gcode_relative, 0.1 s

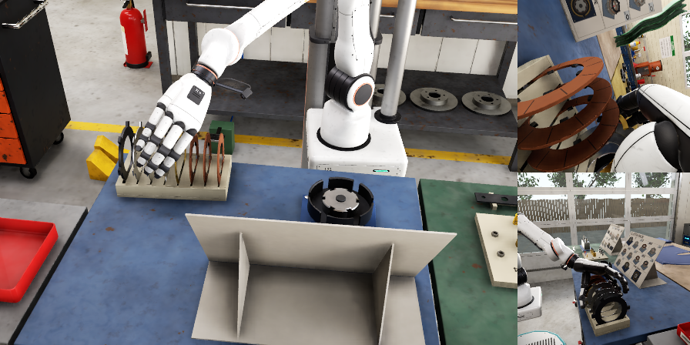R 472 -484 86, 12 -60 -79, 99 1 13, 136, tips 22 -28 169, 31 143 177, 6 158 173, -18 159 167, -40 156 140. Base. Camera 1537 -221 850, -79 -3 -61, -4 100 1

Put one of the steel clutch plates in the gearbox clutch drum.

G91 G1 X0.2 Y0.5 Z22.9
